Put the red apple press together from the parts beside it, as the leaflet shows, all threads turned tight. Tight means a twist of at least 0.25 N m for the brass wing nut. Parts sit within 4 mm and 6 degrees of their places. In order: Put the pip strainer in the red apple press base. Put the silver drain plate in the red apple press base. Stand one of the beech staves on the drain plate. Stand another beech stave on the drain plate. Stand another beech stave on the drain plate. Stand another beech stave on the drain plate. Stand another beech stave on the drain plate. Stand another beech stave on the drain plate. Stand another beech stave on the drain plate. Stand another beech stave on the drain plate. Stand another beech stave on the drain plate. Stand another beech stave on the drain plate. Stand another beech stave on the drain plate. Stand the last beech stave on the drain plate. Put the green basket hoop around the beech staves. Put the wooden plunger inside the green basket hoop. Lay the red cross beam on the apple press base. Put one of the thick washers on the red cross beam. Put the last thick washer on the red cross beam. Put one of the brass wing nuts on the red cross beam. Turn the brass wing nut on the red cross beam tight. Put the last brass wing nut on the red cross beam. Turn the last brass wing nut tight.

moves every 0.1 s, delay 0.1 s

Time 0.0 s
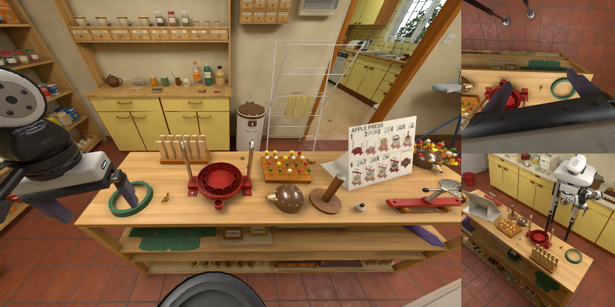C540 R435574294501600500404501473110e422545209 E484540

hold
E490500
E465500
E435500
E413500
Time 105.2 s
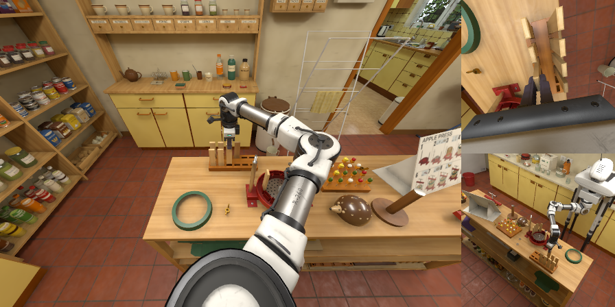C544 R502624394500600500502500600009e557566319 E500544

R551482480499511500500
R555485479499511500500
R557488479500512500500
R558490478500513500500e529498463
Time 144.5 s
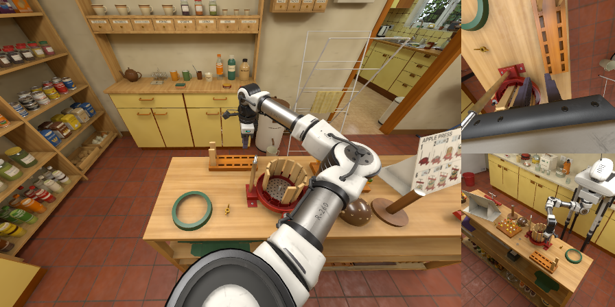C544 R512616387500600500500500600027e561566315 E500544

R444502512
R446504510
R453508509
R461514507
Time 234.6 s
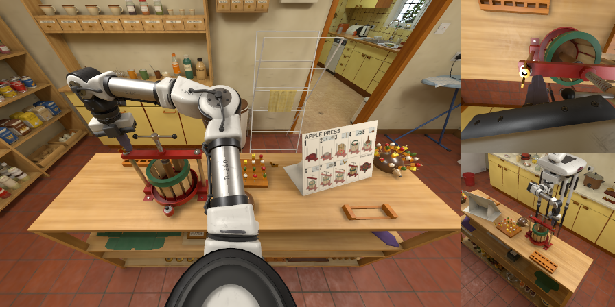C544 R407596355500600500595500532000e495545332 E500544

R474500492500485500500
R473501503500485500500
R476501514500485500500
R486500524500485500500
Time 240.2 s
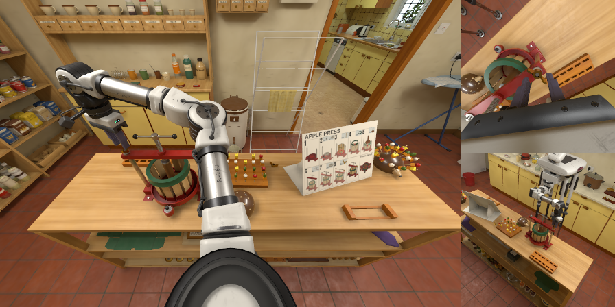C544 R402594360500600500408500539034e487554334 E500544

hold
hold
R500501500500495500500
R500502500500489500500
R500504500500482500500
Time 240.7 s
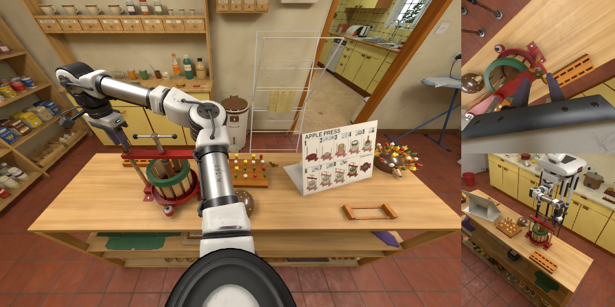C544 R402594360500600500406500535034e487555335 E500544

R500506499500479500500
R500510499500486500500
R500513500
R500511501500505500500
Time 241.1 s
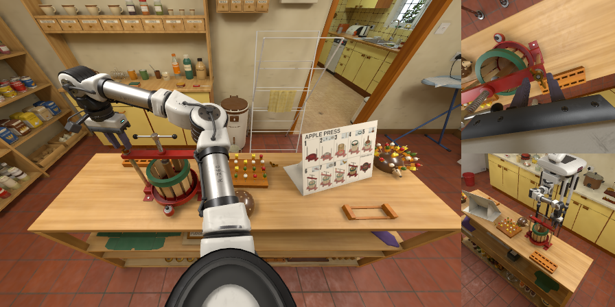C544 R402597360500600500401500512034e488557335 E500544

R500506500500514500500
R500503500500527500500
R500501500500539500500
R500500500500547500500
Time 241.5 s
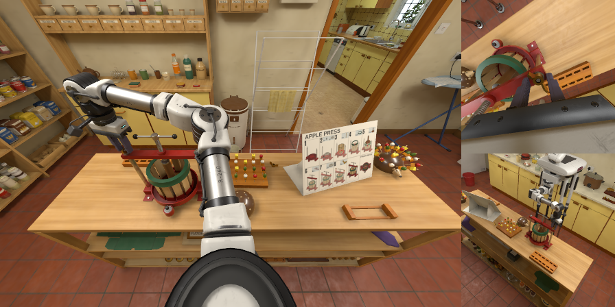C544 R402600360500600500409500541034e488557335 E500544

R500500500500551500500
R501500500500554500500
R501500500500554500500
R501500500500554500500
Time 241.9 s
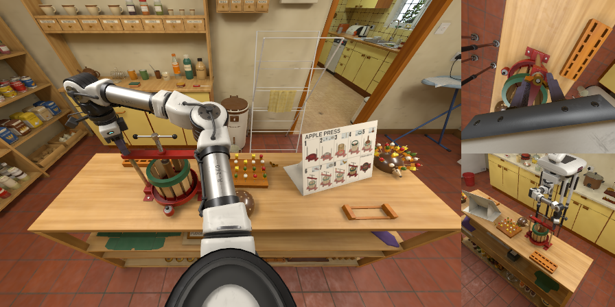C544 R402600360500600500463500593034e488554335 E500544

R501500500500554500500
R500500500500554500500
R500500500499553500500e499497499
R501500500500548500500
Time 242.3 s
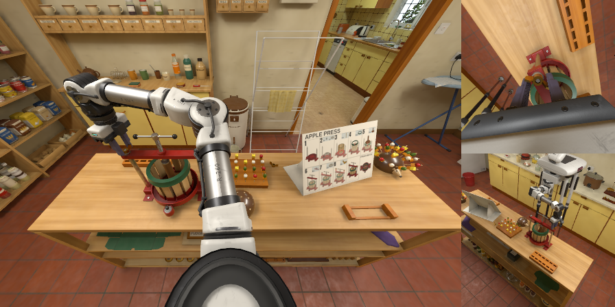C544 R402600360500600500542500591034e488552334 E500544

R501500500500540500500
R500500500500528500500
R500500500500517500500
R500500500500509500500
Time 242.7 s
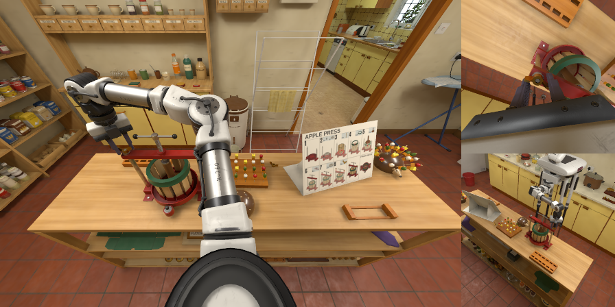C544 R402600360500600500581500558035e489550333 E500544

R500500500500505500500
hold
hold
R500500500500501500515
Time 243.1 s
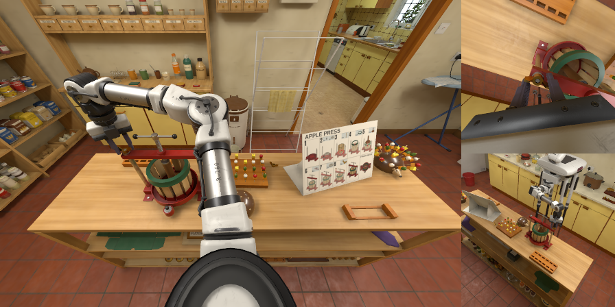C544 R402600360500600500584500554035e489550333 E500544

hold
hold
hold
R500499500
R500491500
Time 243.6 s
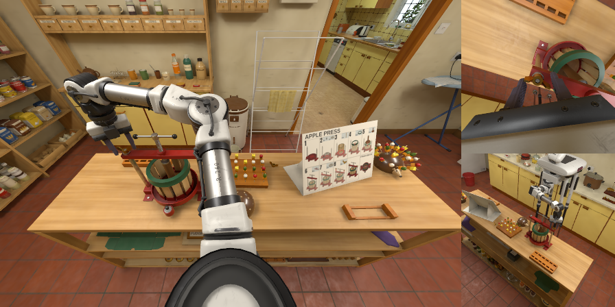C544 R402600360500600500585500553050e489550333 E500544

R500482500
R500474500
R503471503500500500494
R521478518500497499500
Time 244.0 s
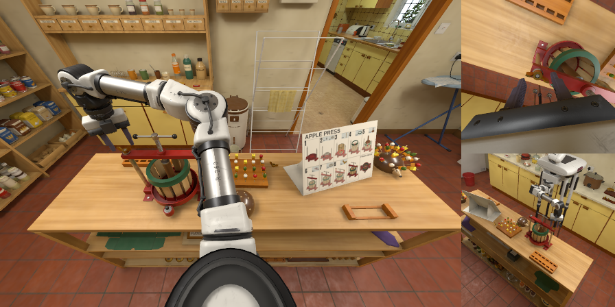C544 R403591360500600500585500553050e488545331 E500544

R540491535500493500500
R548504542500492500500
R547512540500492500500
R547516536500492500500
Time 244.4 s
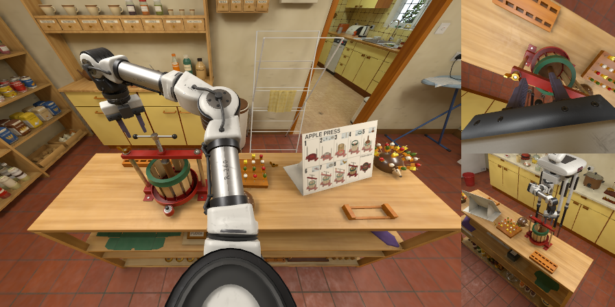C544 R419589374500600500579500561044e500547333 E500544

R549519533500492500500
R552520530500492500500
R553521525500492500500
R555521520500492500500
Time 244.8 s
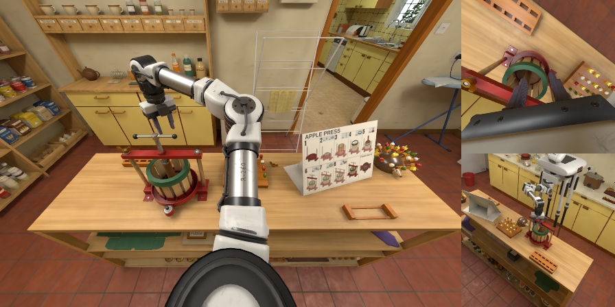C544 R441597388500600500571501570044e515552334 E500544

R557521516500492500500
R558520513501492500500
R558521511501492499500
R558520508500492499500
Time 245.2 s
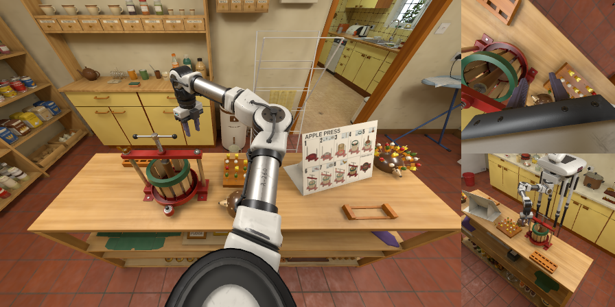C544 R466606394500600500562500579044e533557330 E500544

R558520506500492500500
R559520504500492500500
R559521503500492500500
R559521502500492500500
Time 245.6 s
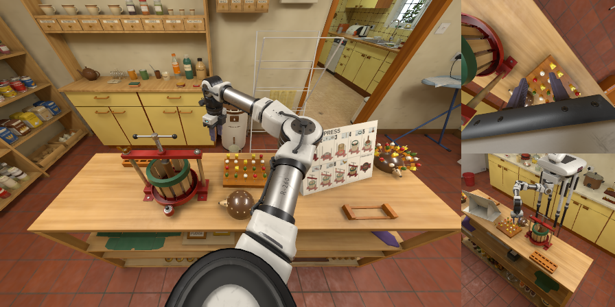C544 R492615397500600500552500586044e549562324 E500544

R559520501500492500500
R559520502500492500500
R559520502500492500500
R559521502500492500500
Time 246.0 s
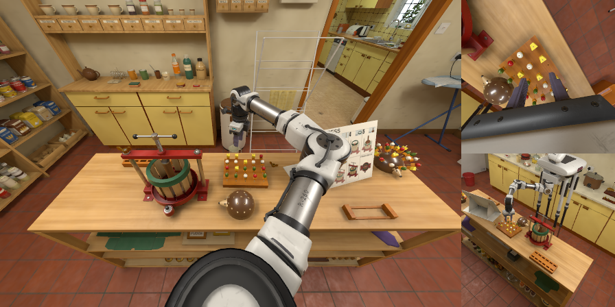C544 R518624397500600500541500591044e561568316 E500544

R559521502500492499500
R557522502500492499500
R554522502500493500500
R550525502500493500500
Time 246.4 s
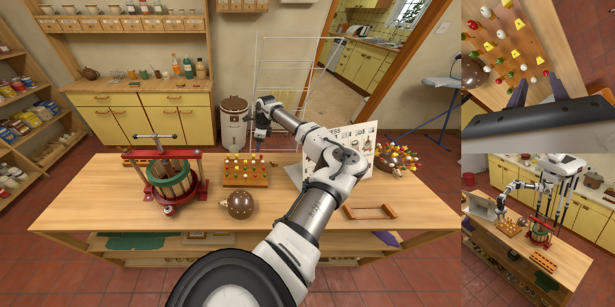C544 R544634398500600500529500596044e567573310 E500544

R545529502500494500500
R535534502501495500500
R525535501501497499500
R513529500500498499500
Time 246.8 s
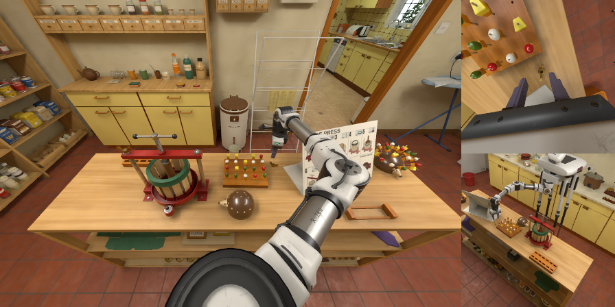C544 R561647398499600500521500598044e569581308 E500544

R504520500
R500512501
R499506500
hold
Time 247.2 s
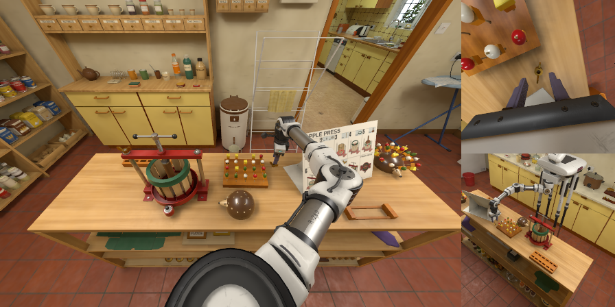C544 R564655398500600500520500598044e568584309 E500544

R500500500
hold
hold
R501505500500499500500
R501512500500498500500
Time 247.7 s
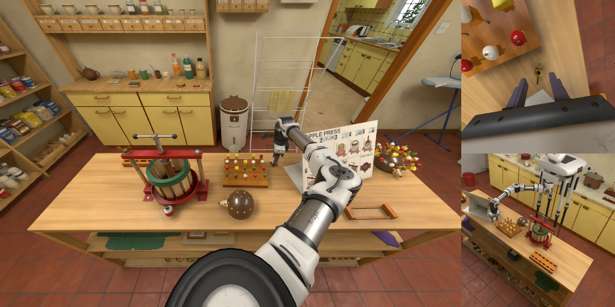C544 R564656398500600500519500598044e568585309 E500544

R501519500500497500500
R502522500
R501519500500499500500
R500512500
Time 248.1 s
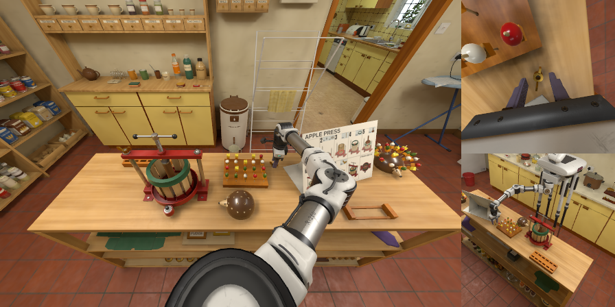C544 R564665398500600500516500599044e567589309 E500544

R500506500
R500504500
hold
hold
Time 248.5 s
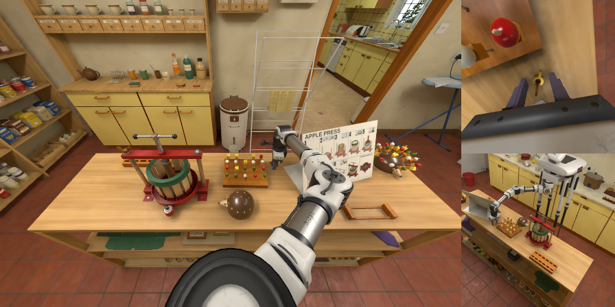C544 R564667398500600500516500599044e567590310 E500544

R500499500500500500460
R500499500500500500460
R500500500500500500460
hold
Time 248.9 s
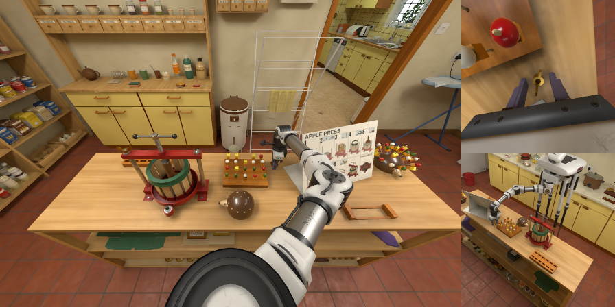C544 R564666398500600500516500599044e567590310 E500544

hold
R500500500500500500470
hold
hold
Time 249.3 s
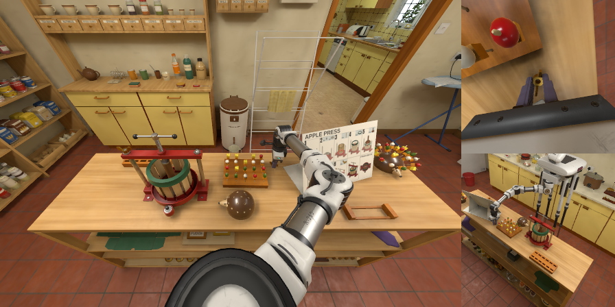C544 R564666398500600500516500599019e567590310 E500544

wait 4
R500492500
R500482500
R501470500
R498461499500499500500
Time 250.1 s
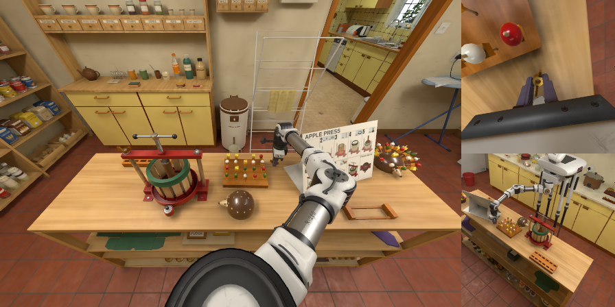C544 R564659398500600500516500599019e568586309 E500544

R486458494500497500500
R473459488500494500500
R465461485500492500500
R462463484500491501500
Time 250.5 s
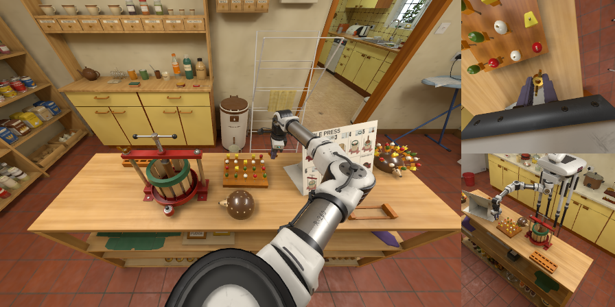C544 R554641394501600501508499600019e571576305 E500544

R458466482499490501500
R455467481499490500500
R453467480499489500500e498485500
R452467480500489500500
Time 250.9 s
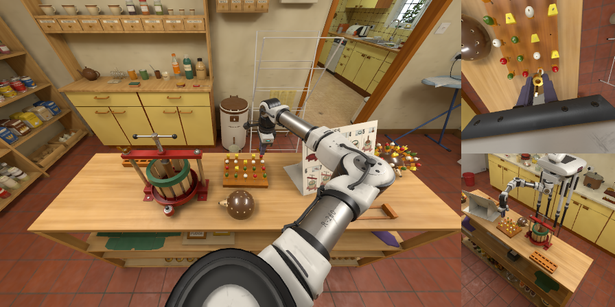C544 R535626386501600500493500600019e572568304 E500544

R452468480500489501500
R452468481499489500500
R452468481499489500500
R452468480499489500500
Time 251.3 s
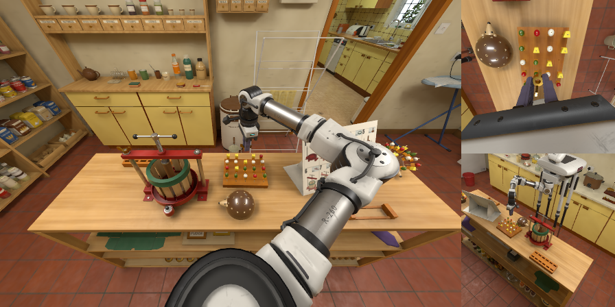C544 R514612378501600500476500597019e568560306 E500544

R453468480500489501500
R453468481500489501500
R453469481500489500500
R454470481499489500500
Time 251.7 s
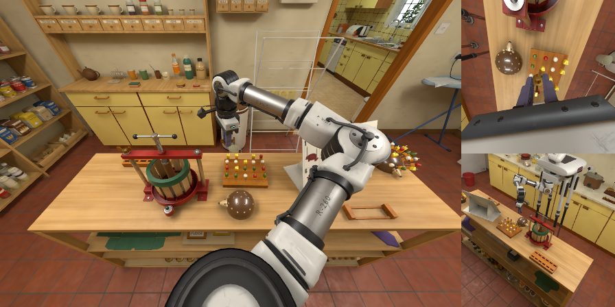C544 R493598370500600501460500592019e561552311 E500544

R456473482499490500500
R459477483500491500500
R465487486500492500500
R474497489500494500500
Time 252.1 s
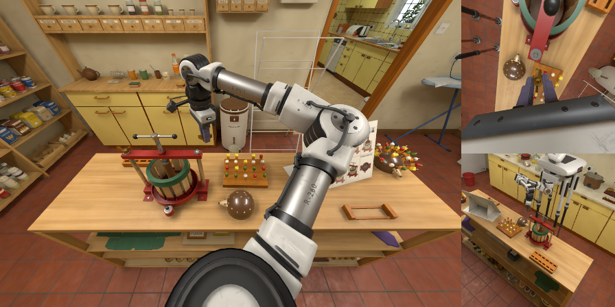C544 R475589362501600500448500585019e551547317 E500544

R486507494500497501500
R495511498
R500509500
R500505501
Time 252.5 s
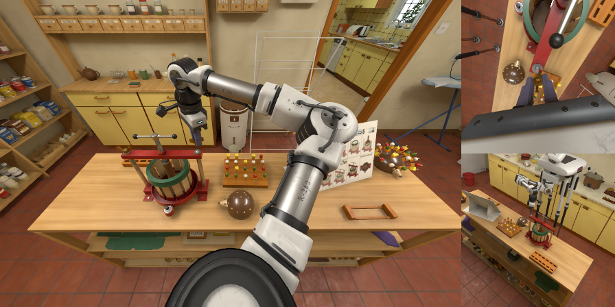C544 R471592361500600500446500584019e550548318 E500544

R500502500
hold
hold
hold
hold
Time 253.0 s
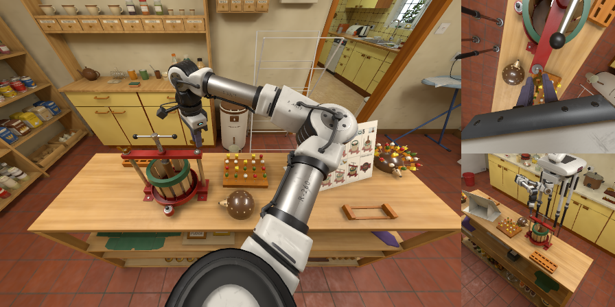C544 R471593361500600500446500584019e550549318 E500544

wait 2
R497504499
R495508497
R495509496
R496508497500499500500
R498507499
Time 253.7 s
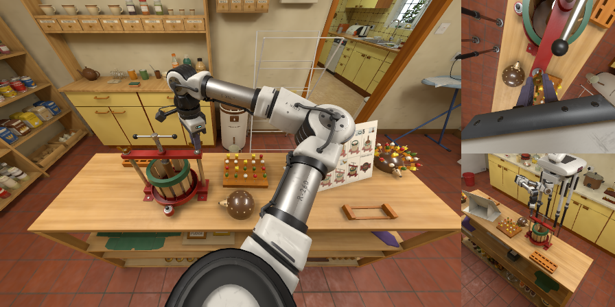C544 R470596360500600500446500584019e550550319 E500544

R501506500
R502505501
R501505501
R500505500
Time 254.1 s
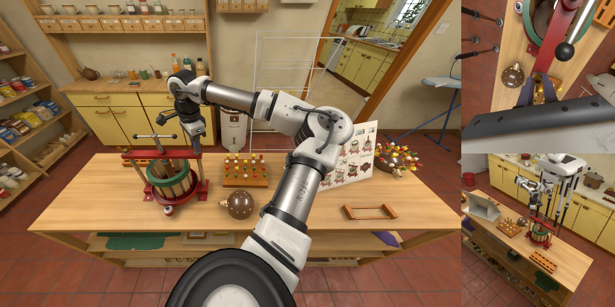C544 R470598360500600500445500583019e550551319 E500544

R500506500
hold
hold
R500501500
R500494500
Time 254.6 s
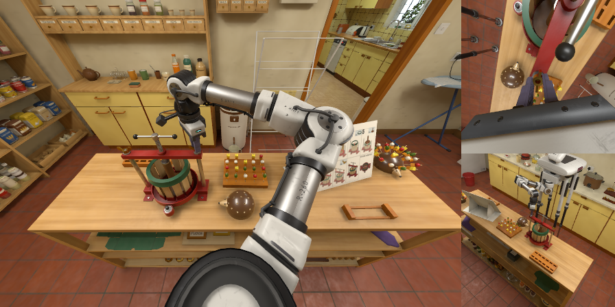C544 R470598360500600501445499583019e550551319 E500544

R500486501
R501482501
R503489503
R505497506
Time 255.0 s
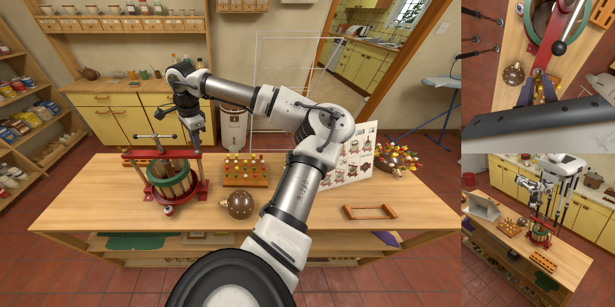C544 R470592360500600500445500583019e549548319 E500544

R505501505
R503501503
hold
hold
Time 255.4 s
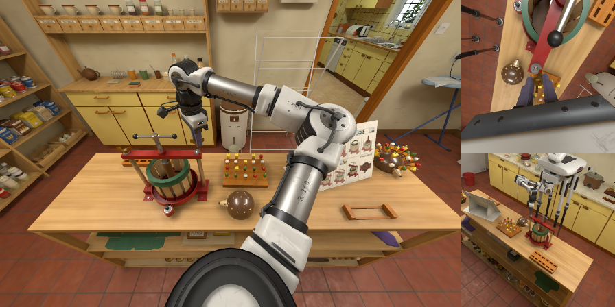C544 R472593362500600500445500583019e550549318 E500544

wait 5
R497504497
R494507494
R494509494
R496509496
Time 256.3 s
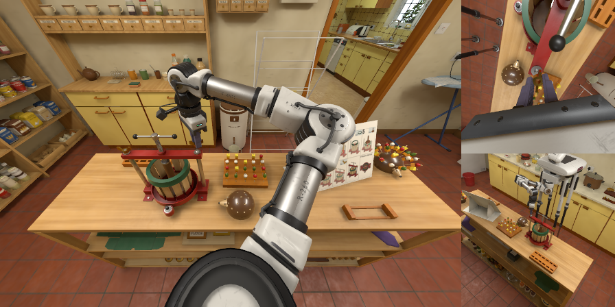C544 R470595360500600500445500583019e549549319 E500544

R500507498
R502505500
R503504501
R502503501
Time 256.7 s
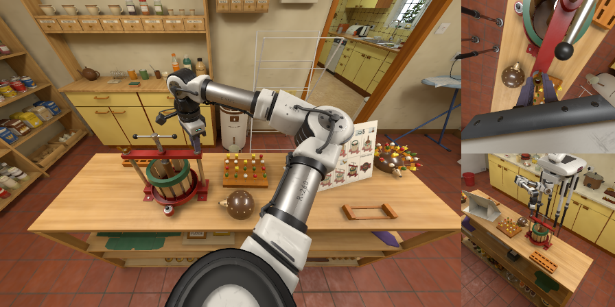C544 R470597360500600500445500583019e550551319 E500544

R500501501
R499501502
R497501501
R497500500
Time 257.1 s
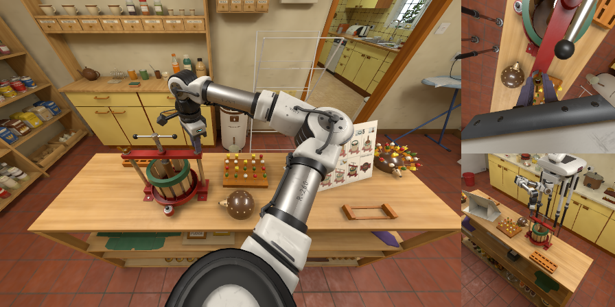C544 R470598360500600500445500583019e550551319 E500544

R497500499
R497500498
R498500497
R500500496
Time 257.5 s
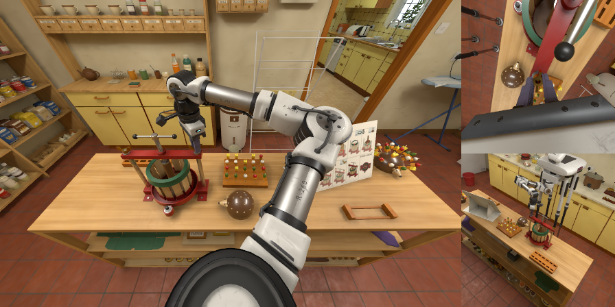C544 R470598360501600501445500584019e550551319 E500544

R501500497
R502499498
R502499499
R501500500
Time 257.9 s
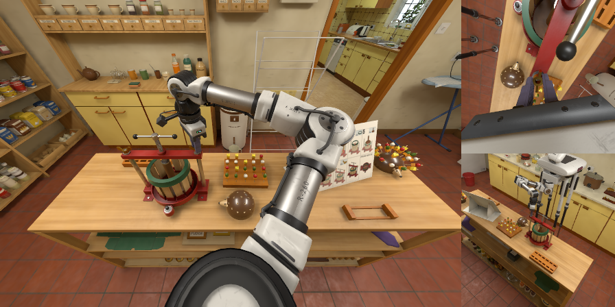C544 R470598359500600501445499583019e551551319 E500544

R500501500
R499502500
R499503499
R499502499
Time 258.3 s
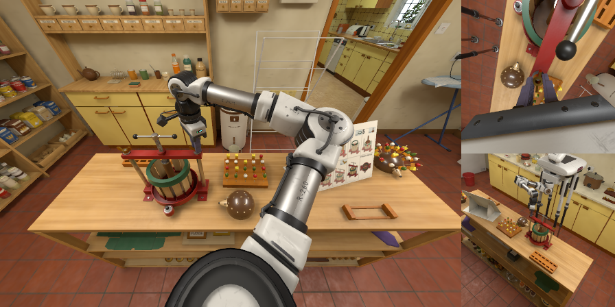C544 R470599360500600500445500583019e550551319 E500544

hold
hold
R499501499500505500500
R499501499500512500500
R499501499500523500500
